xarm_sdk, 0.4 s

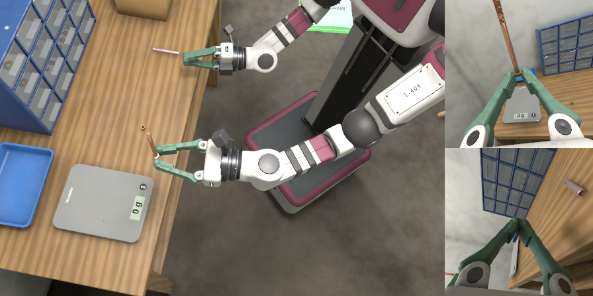R 392 -263 842, 85 -53 1, -1 -3 -100, 0. L 614 6 1003, 76 -64 -1, -64 -76 0, 11. Camera 683 283 1722, -23 -29 -93, -83 56 3
right.set_servo_cartesian([392.4, -263.3, 841.6, -89.5, -1.6, -122.3])
right.set_gripper_position(0)
left.set_servo_cartesian([613.8, 5.8, 1003.2, -141.9, -89.6, -78.2])
left.set_gripper_position(96)

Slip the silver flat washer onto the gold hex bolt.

right.set_servo_cartesian([392.2, -263.9, 839.0, -91.9, -4.5, -121.4])
right.set_gripper_position(306)
left.set_servo_cartesian([606.3, 8.6, 991.5, -207.5, -87.3, -15.1])
left.set_gripper_position(4)
